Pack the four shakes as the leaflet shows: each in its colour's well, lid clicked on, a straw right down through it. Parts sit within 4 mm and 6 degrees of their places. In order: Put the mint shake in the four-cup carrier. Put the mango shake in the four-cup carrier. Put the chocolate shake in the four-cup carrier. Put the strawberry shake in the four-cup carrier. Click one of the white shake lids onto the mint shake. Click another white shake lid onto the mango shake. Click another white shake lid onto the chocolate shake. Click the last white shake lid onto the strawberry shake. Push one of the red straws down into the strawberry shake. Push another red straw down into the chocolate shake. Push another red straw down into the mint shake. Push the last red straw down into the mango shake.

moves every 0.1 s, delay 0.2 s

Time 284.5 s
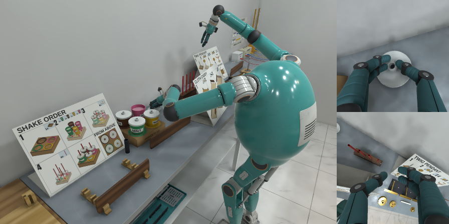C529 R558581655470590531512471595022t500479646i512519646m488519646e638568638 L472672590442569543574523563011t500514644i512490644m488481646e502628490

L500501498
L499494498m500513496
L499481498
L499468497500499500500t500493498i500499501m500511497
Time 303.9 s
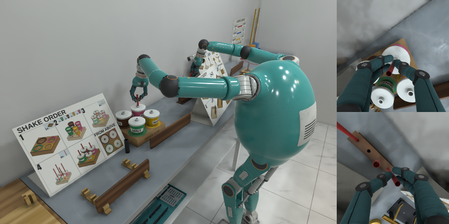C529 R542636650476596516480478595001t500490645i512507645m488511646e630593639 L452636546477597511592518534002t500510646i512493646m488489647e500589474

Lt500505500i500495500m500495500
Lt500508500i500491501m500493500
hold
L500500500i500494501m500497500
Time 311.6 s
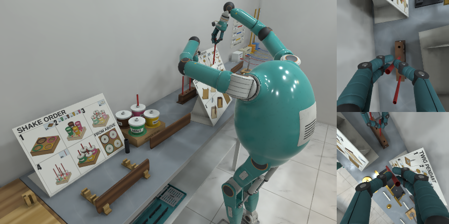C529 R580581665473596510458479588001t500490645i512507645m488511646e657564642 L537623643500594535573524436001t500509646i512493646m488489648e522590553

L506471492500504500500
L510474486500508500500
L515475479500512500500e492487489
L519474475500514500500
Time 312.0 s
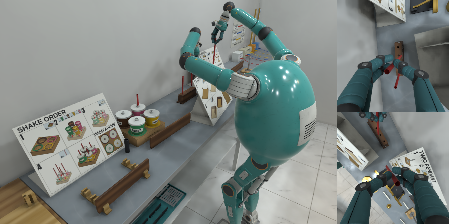C529 R580581666473596510458479588001t500490645i512507645m488511646e657564642 L540610640502594535569524432001t500509646i512493646m488489648e523584552

L520474474500515500500
L520477475500514500500
L516480479500512500500
L513484484500510500500
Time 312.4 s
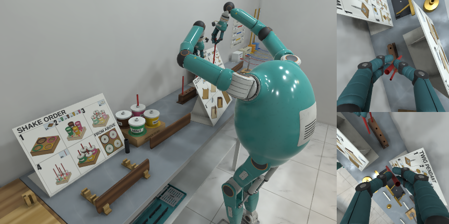C529 R580581665473596510458479588001t500490645i512507645m488511646e657564642 L548600629508593535553525419001t500509646i512493646m488489648e519579547

L509489489499506500500
L505493493499504500500
L502497497
hold
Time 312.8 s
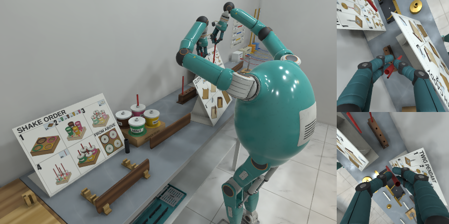C529 R580581665473596510458479588001t500490645i512507645m488511646e657564642 L553594624512594533544525414001t500509646i512493646m488489648e518577546

L500500500500500499500
hold
hold
B500501500
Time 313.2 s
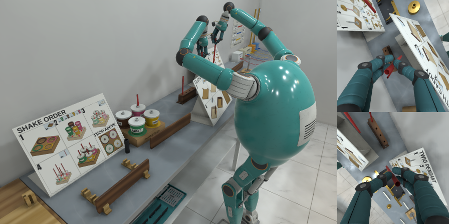C529 R580581665473596510458479588001t500490645i512507645m488511646e657564642 L553594623513593533544525414001t500509646i512493646m488489648e518577545

B500504501
L500500500 B500507502
B500510503
B499512504
B499515505
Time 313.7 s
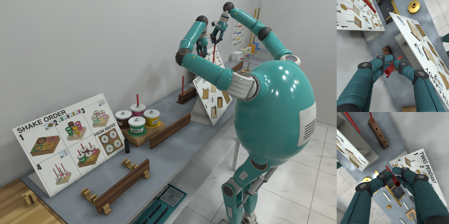C529 R578581664473596510458479588001t500490645i512507645m488511646e655564640 L551594622513593533544525414001t500509646i512493646m488489648e516577543

B499517506
B500520506
B500523507
B499525507
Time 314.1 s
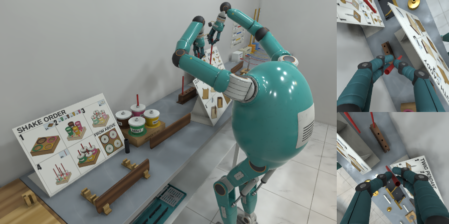C529 R571581659473596510457479588001t500490645i512507645m488511646e647564636 L545594616512593533546525415001t500509646i512493646m488489648e510577536

B499527508
B499528509
B499531510
B499533510
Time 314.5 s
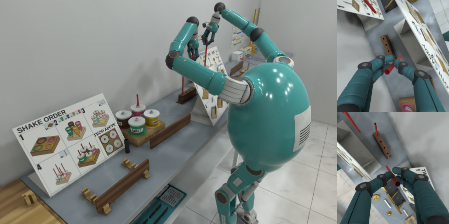C529 R559581650472596509455479587001t500490645i512507645m488511646e636564629 L534594607511593534548525416001t500509646i512493646m488489648e502577526

B499534510
B498535511
B498536511
B498538512
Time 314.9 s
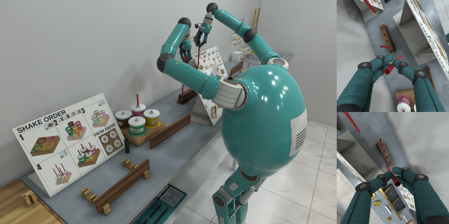C529 R544581638472596508452479585001t500490645i512507645m488511646e622564619 L521594594510593534550525417001t500509646i512493646m488489648e491577512

B499539512
B499539512
B499540512
B498540512
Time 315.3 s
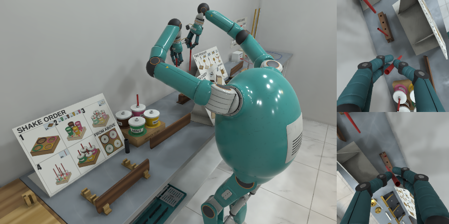C529 R528581624472596507449479583001t500490645i512507645m488511646e606564608 L506594579509593534553525419001t500509646i512493646m488489648e479577496

B498540513
B498540513
B498539512
B499539512
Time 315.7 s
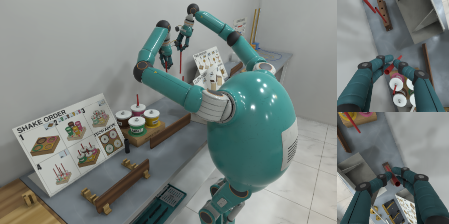C529 R512581608472596506446479581001t500490645i512507645m488511646e590564595 L491594563508593535556525421001t500509646i512493646m488489648e467577478

B499539512
B499538512
B498537511
B498535511
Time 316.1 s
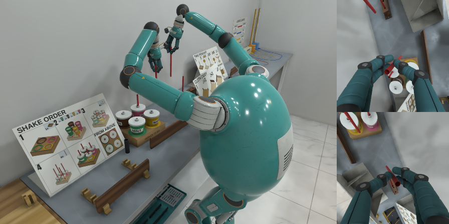C529 R496581593472596505443479579001t500490645i512507645m488511646e574564582 L477594547507593535559525423001t500509646i512493646m488489648e456577462

B499533510
B499532510
B499531509
B499529509
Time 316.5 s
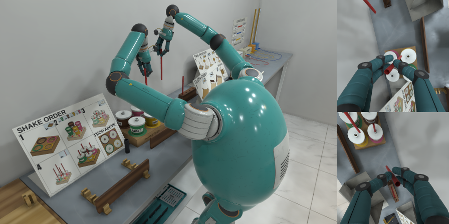C529 R483581578471596504440479577001t500490645i512507645m488511646e562564571 L465594531505593535561525425001t500509646i512493646m488489648e447577446

B499527508
Rt500501500m500496499 B499524508
B499522507
B499520506
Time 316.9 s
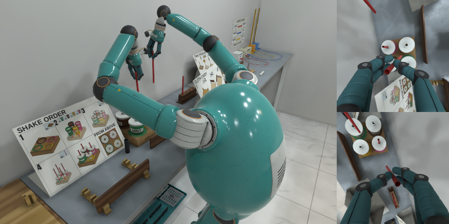C529 R472581566471596504438479576001t500490645i512507645m488511646e552564561 L456594519505593535563525427001t500509646i512493646m488489648e440577434

B500517505
B500514505
B500512504
B499509503
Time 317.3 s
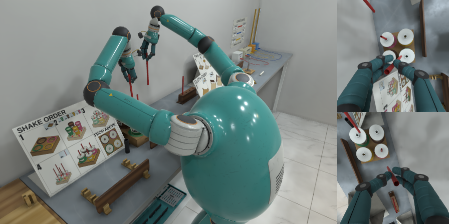C529 R465581558471596503437479575002t500489646i512507645m488511646e545564555 L450594510504593536565525428001t500509646i512493646m488489648e436577426

B500507502
hold
hold
hold
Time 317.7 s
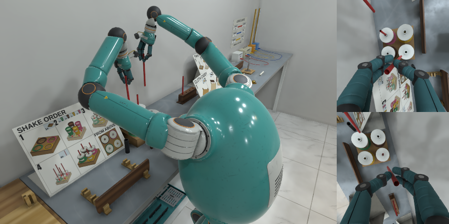C529 R462581554471596503436479574002t500489646i512507645m488511646e543564552 L447594506503593536565525428001t500509646i512493646m488489648e434577422

hold
hold
hold
hold
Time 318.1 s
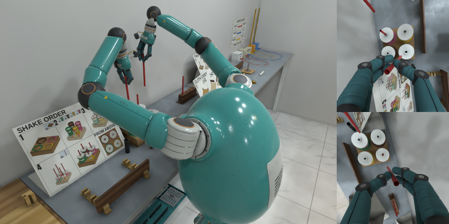C529 R462581555471596503436479574002t500489646i512507645m488511646e543564552 L447594507503593535565525428001t500509646i512493646m488489648e434577423

hold
R498499498 L500500497500501500500
R495497494 L500500491500503501500
R490495489 L500499483500505501500
